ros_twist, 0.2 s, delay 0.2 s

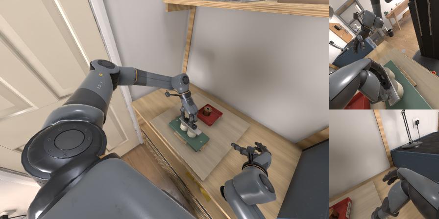R 492 -145 169, 70 41 -58, 50 -87 0, 85, tips 17 -4 124, 28 97 125, 6 97 124, -13 40 67. L 517 152 128, -2 1 -100, 36 93 0, 34, tips 17 -22 124, 26 -72 125, 6 -71 124, -13 -41 67. Base. Camera 117 44 639, 57 37 -73, 55 -84 0

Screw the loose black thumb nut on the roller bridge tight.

right_twist: {linear: {x: 0.000, y: 0.000, z: 0.000}, angular: {x: 0.00, y: 0.00, z: 0.00}}
right_gripper: {position: 0.085}
right_thumb: {thumb_x: 0.000, thumb_y: 0.000, thumb_z: 0.000}
right_index: {index_x: 0.000, index_y: 0.000, index_z: 0.000}
right_middle: {middle_x: 0.000, middle_y: 0.000, middle_z: 0.000}
right_ring: {ring_x: 0.000, ring_y: 0.000, ring_z: 0.000}
left_twist: {linear: {x: -0.003, y: 0.001, z: 0.003}, angular: {x: 0.00, y: -0.01, z: 1.06}}
left_gripper: {position: 0.034}
left_thumb: {thumb_x: 0.000, thumb_y: 0.000, thumb_z: 0.000}
left_index: {index_x: 0.000, index_y: 0.000, index_z: 0.000}
left_middle: {middle_x: 0.000, middle_y: 0.000, middle_z: 0.000}
left_ring: {ring_x: 0.000, ring_y: 0.000, ring_z: 0.000}
cmd_vel: {linear: {x: 0.000, y: 0.000}, angular: {z: 0.00}}
